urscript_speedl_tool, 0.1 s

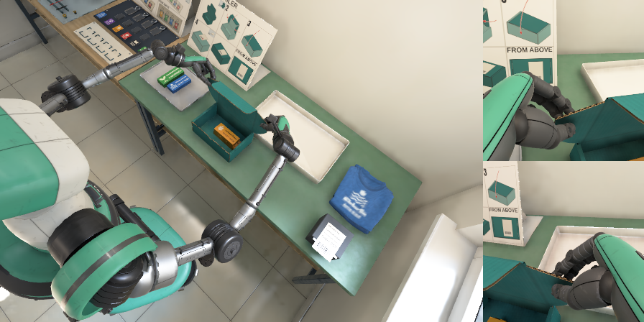R 176 797 549, -51 71 49, 68 0 73, 3, tips 15 39 125, 24 55 126, 6 58 125, -10 40 66, -22 39 60. L -37 802 739, 55 72 -43, -62 1 -78, 2, tips 15 -39 125, 24 -57 125, 6 -54 126, -10 -41 66, -21 -39 59. Base. Camera 974, 10 89 44, 99 -11 0

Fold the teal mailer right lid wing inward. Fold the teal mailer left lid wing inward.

speedl(in_tool([-0.003, -0.008, 0.004, -0.08, 0.01, 0.08]), a=5) # right
rq_move(255) # right
set_thumb([0.004, -0.019, -0.008]) # right
set_index([0.000, 0.000, 0.000]) # right
set_middle([0.000, -0.017, 0.000]) # right
set_ring([0.000, 0.000, 0.000]) # right
set_little([0.000, 0.000, 0.000]) # right
speedl(in_tool([-0.003, 0.005, -0.001, 0.11, 0.00, -0.10]), a=5) # left
rq_move(254) # left
set_thumb([-0.003, 0.022, -0.008]) # left
set_index([0.000, 0.013, 0.000]) # left
set_middle([0.000, -0.020, -0.003]) # left
set_ring([0.000, 0.000, 0.000]) # left
set_little([0.000, 0.000, 0.000]) # left
set_base([0.000, 0.000, 0.00])
